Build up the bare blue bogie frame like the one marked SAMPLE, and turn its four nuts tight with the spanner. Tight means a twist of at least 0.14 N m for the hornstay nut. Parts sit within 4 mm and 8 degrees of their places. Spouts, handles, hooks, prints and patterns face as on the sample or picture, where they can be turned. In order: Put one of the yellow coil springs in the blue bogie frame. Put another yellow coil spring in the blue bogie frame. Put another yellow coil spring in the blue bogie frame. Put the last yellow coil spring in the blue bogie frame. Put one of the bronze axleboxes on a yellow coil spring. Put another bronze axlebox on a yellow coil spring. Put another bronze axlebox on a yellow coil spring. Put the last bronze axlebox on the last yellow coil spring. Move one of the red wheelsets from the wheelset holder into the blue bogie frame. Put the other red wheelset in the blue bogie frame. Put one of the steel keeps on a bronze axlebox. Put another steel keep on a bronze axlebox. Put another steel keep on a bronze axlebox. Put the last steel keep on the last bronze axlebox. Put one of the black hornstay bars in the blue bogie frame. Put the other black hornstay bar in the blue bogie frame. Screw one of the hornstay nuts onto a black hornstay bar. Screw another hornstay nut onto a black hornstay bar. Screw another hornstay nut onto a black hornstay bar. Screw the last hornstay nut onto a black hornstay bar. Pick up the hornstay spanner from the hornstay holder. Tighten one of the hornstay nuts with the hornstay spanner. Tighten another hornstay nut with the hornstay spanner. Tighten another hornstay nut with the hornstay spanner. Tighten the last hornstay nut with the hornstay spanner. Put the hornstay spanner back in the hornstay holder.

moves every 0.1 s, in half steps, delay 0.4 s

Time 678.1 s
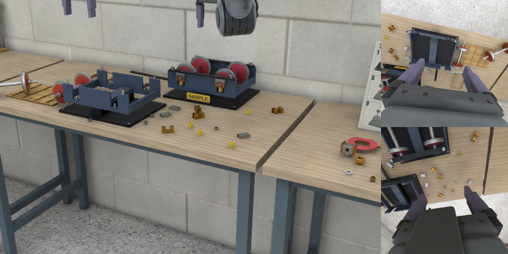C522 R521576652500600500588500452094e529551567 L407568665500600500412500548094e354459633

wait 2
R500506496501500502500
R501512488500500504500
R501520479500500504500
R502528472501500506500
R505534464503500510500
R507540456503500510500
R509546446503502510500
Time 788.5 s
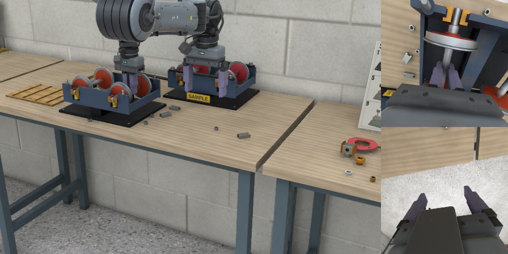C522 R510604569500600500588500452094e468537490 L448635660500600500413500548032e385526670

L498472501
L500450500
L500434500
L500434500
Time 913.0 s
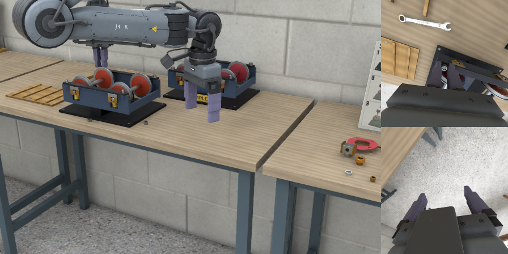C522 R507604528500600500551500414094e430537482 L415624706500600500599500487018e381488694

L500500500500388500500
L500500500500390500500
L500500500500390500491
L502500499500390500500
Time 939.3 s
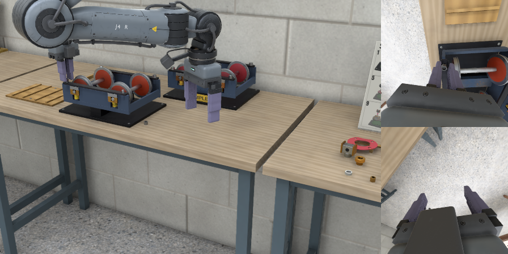C522 R507604528500600500551500414094e430537482 L391624663500600500554500584018e375484692

L500500500500408500491
L500500500499408498500
L500500500499416498500
L500500500498448501500
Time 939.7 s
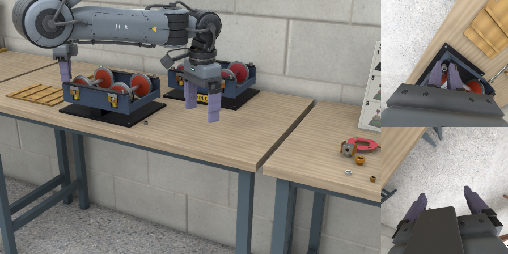C522 R507604528500600500551500414094e430537482 L391624662500600500487500599018e375484692

L500500500500488500500
L500500500500540500500
L500500500500580500500
L500500500500598500500
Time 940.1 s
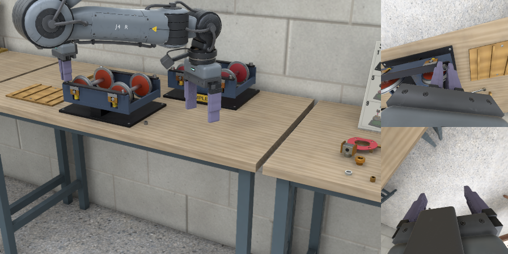C522 R507604528500600500551500414094e430537482 L391624662500600500431500572012e375484692

L500500500500602500500
L500500500500602500500
L500500500500602500500
L500500500500600500500
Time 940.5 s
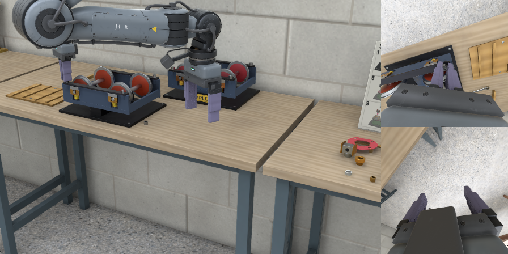C522 R507604528500600500551500414094e430537482 L391624662500600500462500592012e375484692

L500500500500600500500
L500500500500602500500
L500500500502602499500
L500500500502600499500
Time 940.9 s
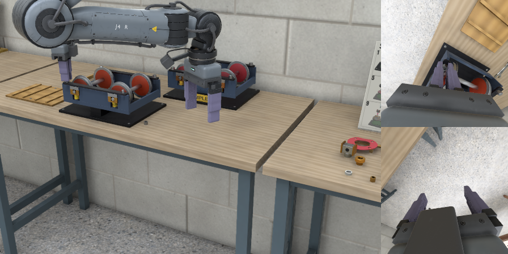C522 R507604528500600500551500414094e430537482 L391624662500600500537500593012e375484692

L500500500500600500500
L500500500500602500500
L500500500500602500500
L500500500500600500500
